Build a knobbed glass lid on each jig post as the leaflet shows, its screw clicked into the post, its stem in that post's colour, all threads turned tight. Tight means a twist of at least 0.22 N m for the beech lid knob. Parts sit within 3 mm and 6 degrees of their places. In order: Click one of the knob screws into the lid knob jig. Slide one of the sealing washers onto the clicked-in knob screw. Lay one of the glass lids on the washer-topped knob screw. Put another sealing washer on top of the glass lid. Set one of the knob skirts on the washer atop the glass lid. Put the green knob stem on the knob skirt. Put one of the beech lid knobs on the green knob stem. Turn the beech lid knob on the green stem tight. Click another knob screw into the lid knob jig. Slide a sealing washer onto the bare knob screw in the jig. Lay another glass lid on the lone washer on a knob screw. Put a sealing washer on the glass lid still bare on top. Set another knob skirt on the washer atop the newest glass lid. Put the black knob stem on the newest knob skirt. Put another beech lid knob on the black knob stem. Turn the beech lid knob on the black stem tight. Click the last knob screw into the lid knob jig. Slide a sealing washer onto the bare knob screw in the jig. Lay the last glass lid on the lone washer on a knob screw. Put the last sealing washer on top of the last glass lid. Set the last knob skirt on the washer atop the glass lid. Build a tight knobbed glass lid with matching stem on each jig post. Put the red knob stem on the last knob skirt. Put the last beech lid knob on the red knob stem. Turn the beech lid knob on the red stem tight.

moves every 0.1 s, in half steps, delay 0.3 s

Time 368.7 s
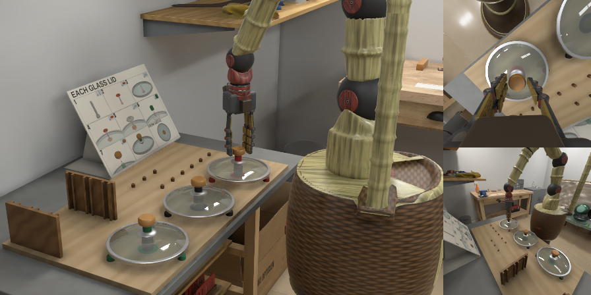C522 R514668670500600500412500452049e554513624

hold
hold
hold
hold
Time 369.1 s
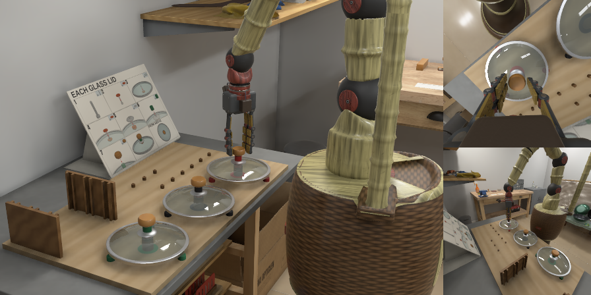C522 R514668670500600500412500452047e553513624

hold
R503496499500500500493
R503496499500500500504
R503498497500502500500
R501498496500508500500
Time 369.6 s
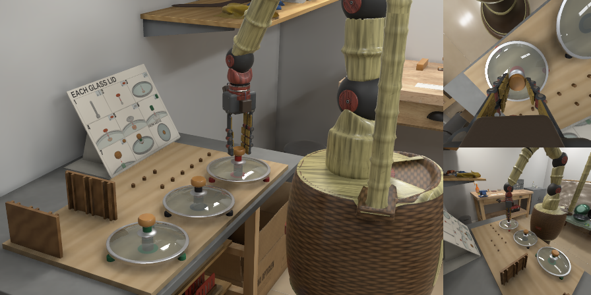C522 R514668670500600500412500452040e553513624

R501498496500522500500
R501498498500558500500
R501498498500592500500
R501498498500610500500
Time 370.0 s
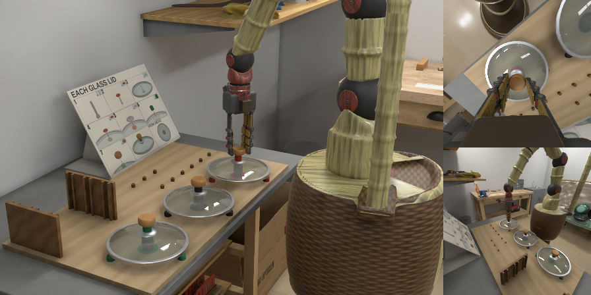C522 R514668670500600500410500456040e553513624

R501498496500612500500
R501498496500614500500
R501498498500614500500
R501498498500614500500
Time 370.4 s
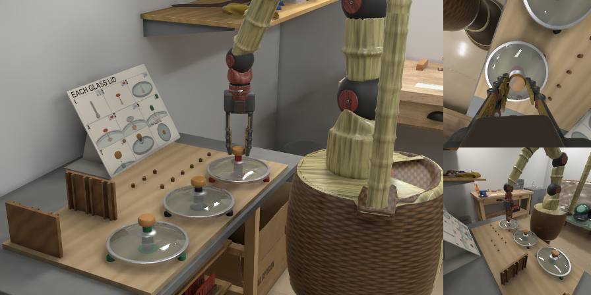C522 R514668670500600500400500510040e553513624

R501498498502614501500
R501498498502614501500
R501498498500614500500
R501498498500614500500
